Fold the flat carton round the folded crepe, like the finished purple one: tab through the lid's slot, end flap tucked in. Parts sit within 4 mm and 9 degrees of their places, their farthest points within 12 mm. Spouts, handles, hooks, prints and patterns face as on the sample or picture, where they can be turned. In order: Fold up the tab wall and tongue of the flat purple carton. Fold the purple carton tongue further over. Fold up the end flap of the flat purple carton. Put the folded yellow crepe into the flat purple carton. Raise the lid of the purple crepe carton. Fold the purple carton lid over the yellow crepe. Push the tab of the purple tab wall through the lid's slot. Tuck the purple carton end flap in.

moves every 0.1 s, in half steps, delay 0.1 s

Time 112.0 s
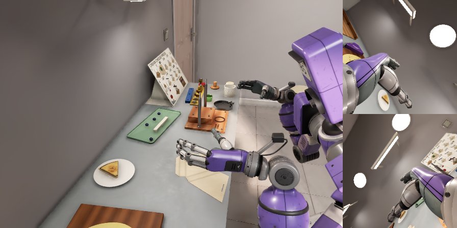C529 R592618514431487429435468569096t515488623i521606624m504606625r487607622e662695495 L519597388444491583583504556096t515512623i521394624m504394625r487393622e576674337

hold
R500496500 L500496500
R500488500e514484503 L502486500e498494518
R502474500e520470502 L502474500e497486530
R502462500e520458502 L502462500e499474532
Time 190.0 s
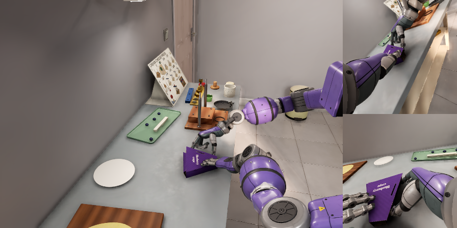C529 R531672467471571436409500542057t515498624i515596626m506543574r490541566e639619486 L550676430495600506562508422029t556396575i527359600m505346601r483356597e561618333

Li500498497m499502503
R498500498i500499500 Li500497496
R498500496
R498498496 Li500497495
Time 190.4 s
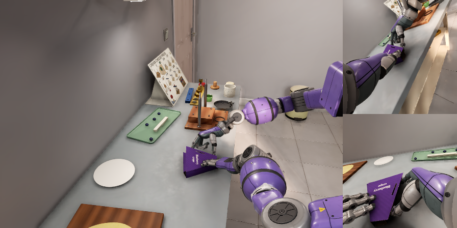C529 R531672467471571436409500542057t515498624i515596625m506543574r490541566e639619486 L550676430494600507562509422029t556396575i527358599m505345601r483356597e561618332

Rt501499500 Li500497495
R498500498 Li500497495m499504504
R498500498 Li500499498
R498500496i501500500 Li500500499
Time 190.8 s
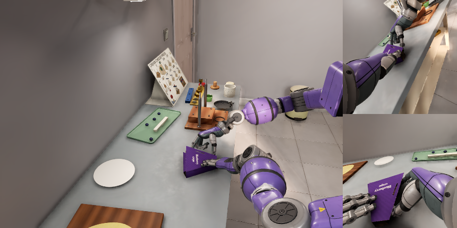C529 R531672466471571436409500542057t514497624i515596625m506543574r490541566e639619486 L550676430494600506562509422030t556396575i526357598m505345601r483356597e561618332

Lm499504504
R500500500t502500500 L500506502i500498497
R500500502i501499500 L498508502
R500502504 L498508502i501497496
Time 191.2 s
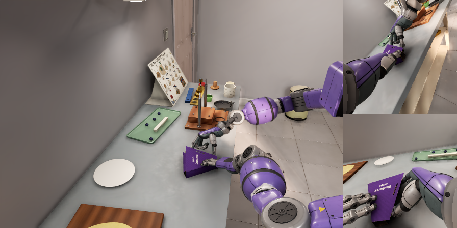C529 R531672466471571436409500542057t514498624i515596625m506543574r490541566e639619486 L550676430494600507562509422029t556396575i526359600m504346601r483356597e561618333

R502502506t503500500 L498508502i501497495m500504505
R504502510 L498510502i501497495
R504502512t503499500i500501500 Li501498495
R506502514 L500508498i501498495m499505506
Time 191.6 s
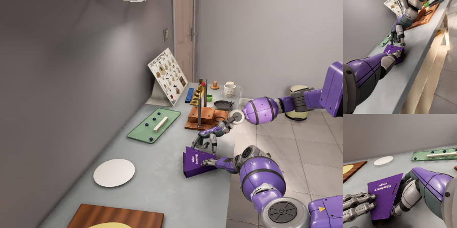C529 R532672468471571436409500542056t516498624i515595625m506543574r490541566e640619486 L550677430494600507562509422030t556396575i527356597m504345600r483356597e562619333

R506502516t499500500 L502508496
Rt498500500 L502506496i500499500m499506507
R500502504 Li500500502
hold
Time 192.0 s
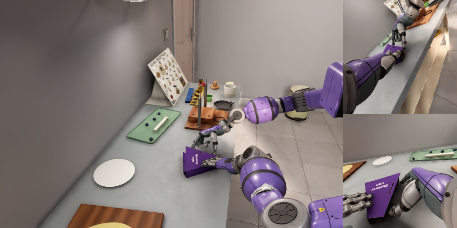C529 R533673470471571436409500542057t516498624i515596625m506543574r490541566e640619486 L550677430494600507562509422032t556396575i527355594m504344599r483356597e562619333

hold
Lm500507508
Lm500508508
hold
R498502502 Lm500509509
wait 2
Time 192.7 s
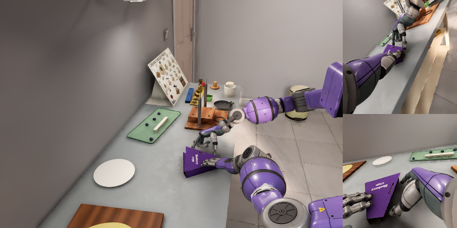C529 R532673470471571436409500542057t515498624i515596625m506543574r490541566e640619486 L550677430494600507562509422031t556396575i527356596m504345600r483356597e562619333

R500500498 Lm500509509
R496498492 L500508496m500509510
R494498488 L500510496
R492500488 L502512494
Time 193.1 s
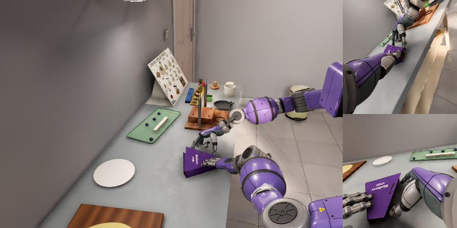C529 R532673469471571436409500542057t515498624i515596625m506543574r490541566e640619486 L550677430494600507562509422031t556396575i527356596m505345600r483356597e562619333

R494502488 L502514494m499510511
R496502492 L502512494496500496500
R498500496 L504510494m499512512
L504510492
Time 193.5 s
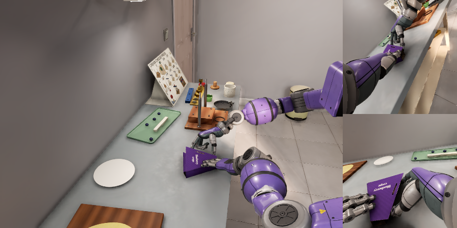C529 R531673467471571436409500542057t515498624i515596625m506543574r490541566e639620485 L550677429494600508562510422031t556396575i527356596m505344599r483356597e562619332

L504510492m499512513
L502510492m499512513
L502510492m499513513
Lm499514514
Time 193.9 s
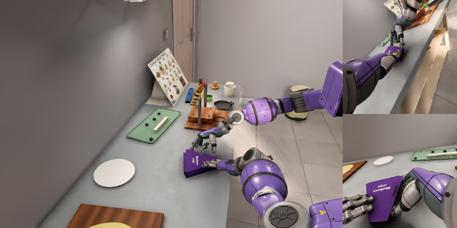C529 R531673467471571436409500542057t515498624i515596625m506543574r490541566e639620485 L550677429494600508562510422031t556396575i527356596m504344600r483355597e562619331

L502510494
Lm499514514
hold
Lm499515514
hold
Lm499516515
R502500508 L502512496
R506496516 Lm499516515
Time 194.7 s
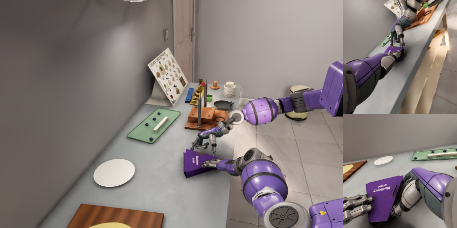C529 R531673467471571436409500542057t515498624i515596625m506543574r490541566e639620485 L550677429493599508562510422030t556396575i527356596m504346600r483355597e562619331

R508478516 L502512498
R504462512e507464518
R494468504504494496500 Lm500516516
R484484498508486490500 L500512496m500516516
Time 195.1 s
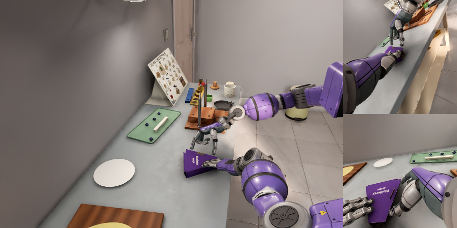C529 R532667470472572437409500541057t515498624i515596625m506543574r490541566e640615488 L550677429493599508562511422030t556396575i527356596m504346601r483355597e562620331

R476490493510480486500 Lm500517516
R470490489512476484500 Lm500516515
R468490489515474482500
R468490489515474480500
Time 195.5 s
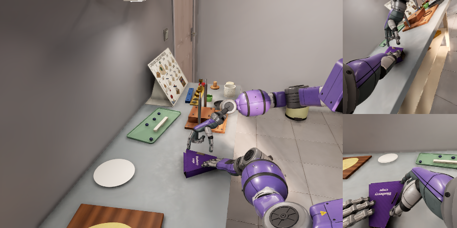C529 R528666468488578439404507528057t515498624i515596625m506543574r490541566e632616487 L550677429493599508562511422030t556396575i527356596m504347602r483355597e562620331

R468488489515474480500
R470488489515474482500 Lm501515514
R470490489515474482500
R470492487515474482500
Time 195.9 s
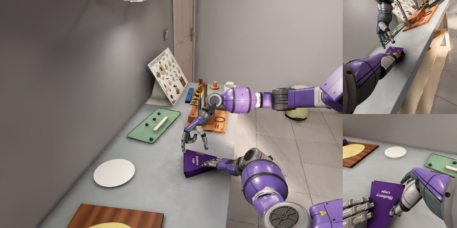C529 R522663466511585448402519510057t515498624i515596625m506543574r490541566e617617483 L550677429493599508562511422030t556396575i527356596m504347602r483355597e562620331

R469494481515476482500 Lm500515513
R473500477514478484500
R485514466508486490500
R499526464
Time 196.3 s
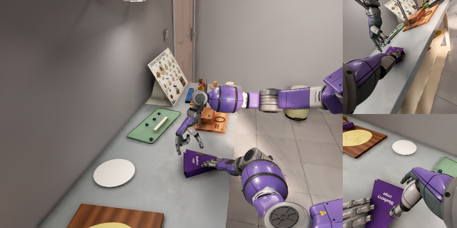C529 R517663462530587460405531496057t515498624i515596625m506543574r490541566e601615476 L550677429493599508562511422030t556396575i527356596m504347602r483355597e562620331

R511524476
R516512490 Lm500516514
R516506500
R516502500500500500500
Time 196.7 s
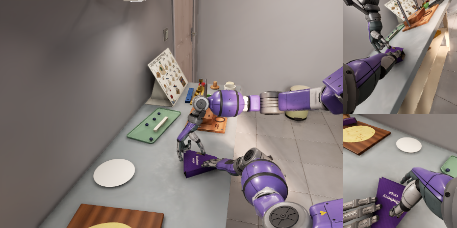C529 R520667458530587461405531496057t515498624i515596625m506543574r490541566e601617476 L550677429493599508562511422030t556396575i527356596m504347602r483355597e562620331

R514500500 Lm501517515
R514500500i499497501 Lm500515515
R512502500
R510502500i499494501 Lm500516515
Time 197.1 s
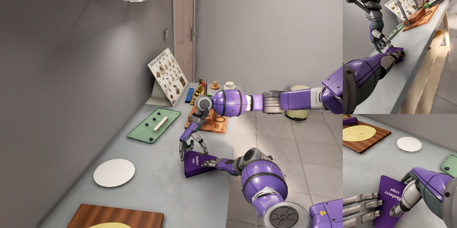C529 R522667458530587461405531496059t515498624i515601625m506543574r490541566e605617478 L550677429493599508562511422030t556396575i527356596m504347602r483355597e562620331

Ri500493501
R502502502i500492501 Lm500516514
Ri500492501
Ri500492502
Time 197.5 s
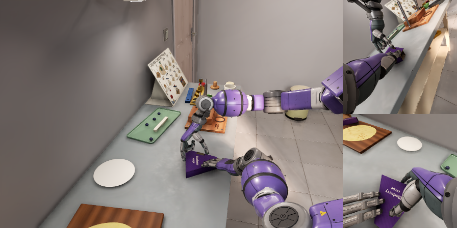C529 R523667458530587461405531496058t515498624i515598625m506543574r490541566e606617478 L550677429493599509562511422030t556396575i527356596m504347602r483355597e562620331

hold
R494500502i500492501
R484500502 Lm500515514
R478494501 L500508498
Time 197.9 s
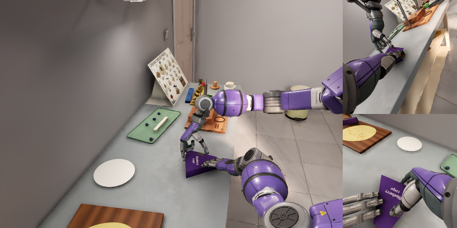C529 R522667458530587461405531496056t515498624i515594626m506543574r490541566e605617478 L550677429493599508562511422030t556396575i527356596m504347602r483355597e562620331

R478484499 L498500500
R484468508i500504500 L496492504
R493456520i500506500 L494488506m500513512e492478514
R505454534 L492482508
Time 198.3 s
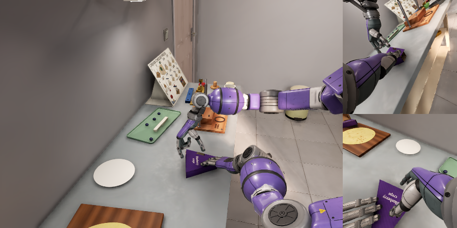C529 R519661460530587461405531496056t515498624i515593626m506543574r490541566e601615477 L549675430494600507562509422027t556396575i527356596m505353609r483355597e561617332

R517460544 L492478510m500507506
R530462559 L500472500m500503502
R538454575 L511464480m500500499
R538454573 L525454457m500490490
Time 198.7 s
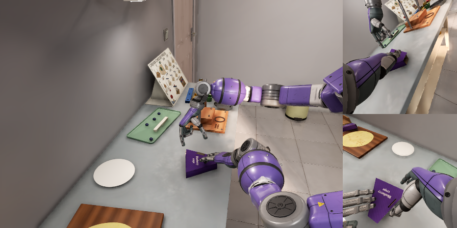C529 R523653469530587461405531496057t515498624i515596626m506543574r490541566e604611480 L549670430495600506562507422023t556396575i527356596m505360614r483355597e560615334

R534460563 L536444443m500490492
R521476537 L536446443m500489490e485474450
R508490516 L529454453
L519470469
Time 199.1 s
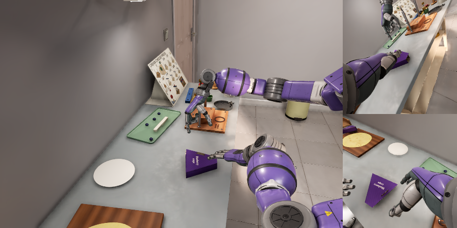C529 R529646480530587461405531496057t515498624i515596626m506543574r490541566e608606484 L556659419495600506562508422029t556396575i527356596m505348604r483355597e557611324

L510486486m499500500
Lm500501500
hold
hold
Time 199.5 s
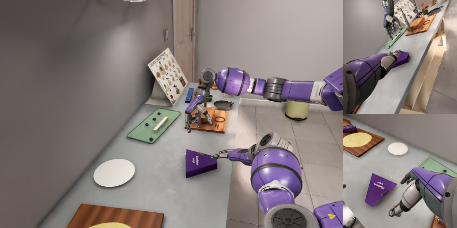C529 R529646481530587461405531496057t515498624i515596626m506543574r490541566e608606484 L558656416495600506562507422028t556396575i527356596m504351607r483355597e556609320

Lm500495494
hold
L502498500
hold
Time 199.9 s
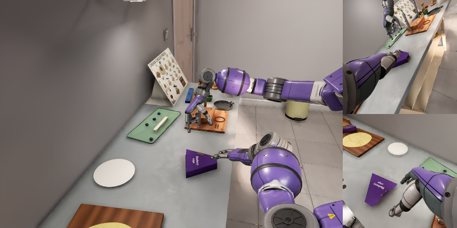C529 R529646481530587461405531496057t515498624i515596626m506543574r490541566e608606484 L558656416495600505562507422028t556396575i527356596m505350606r483355597e556609320

Lm500501500
Lm500497496
hold
hold
hold
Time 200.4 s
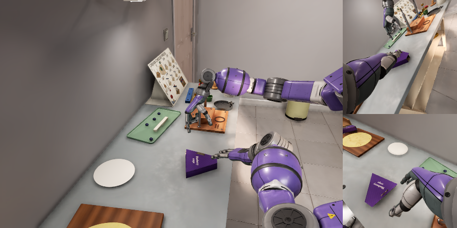C529 R529646481530587461405531496057t515498624i515596626m506543574r490541566e608606484 L558656416495600505562507422028t556396575i527356596m505350606r483355597e556608321

hold
hold
hold
Lm500501500
Lm500497496
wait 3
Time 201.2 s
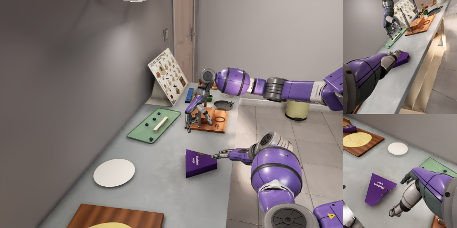C529 R529646481530587461405531496057t515498624i515596626m506543574r490541566e608606484 L558656416495600505562507422028t556396575i527356596m505351607r483355597e556609321

hold
hold
hold
hold
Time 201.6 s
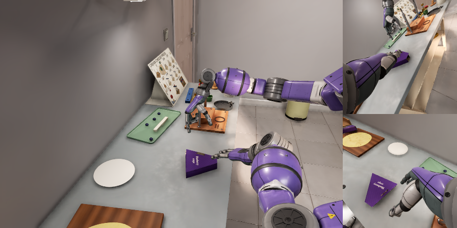C529 R529646481530587461405531496057t515498624i515596626m506543574r490541566e608606484 L558656416495600505562507422028t556396575i527356596m505350606r483355597e556609321

done
